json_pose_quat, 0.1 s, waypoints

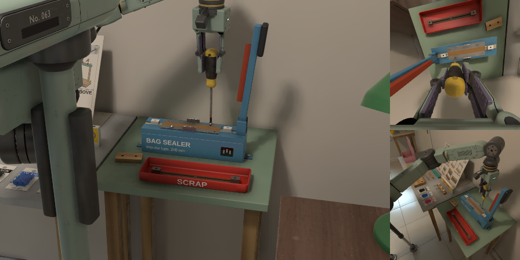R 779 -150 247, 1 -3 -100, 6 100 -3, 30. Base. Camera -449 -498 642, 87 27 -41, 31 -95 3
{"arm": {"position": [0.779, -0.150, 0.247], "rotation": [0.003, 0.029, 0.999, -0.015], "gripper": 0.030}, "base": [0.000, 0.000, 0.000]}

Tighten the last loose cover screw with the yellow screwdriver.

{"arm": {"position": [0.780, -0.153, 0.251], "rotation": [0.002, -0.274, 0.962, -0.015], "gripper": 0.001}, "base": [0.000, 0.000, -0.001]}
